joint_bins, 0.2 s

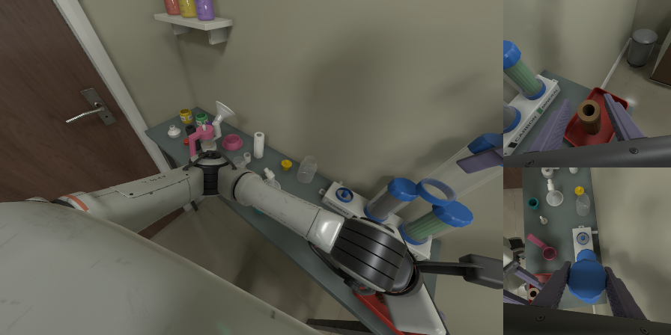R joints 119 57 -94 97 -66 89 -15, 481 -237 308, 18 29 -94, 85 -53 0, 58. L joints 61 -1 -83 112 -143 68 38, 305 -247 119, 22 -70 -68, -95 -31 0, 60. Torso joints 390. Base. Camera 142 32 507, 61 27 -75, 40 -92 0

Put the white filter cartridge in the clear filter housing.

128 128 128 128 128 128 128 95 138 130 143 142 137 151 139 119 128 128 128 128
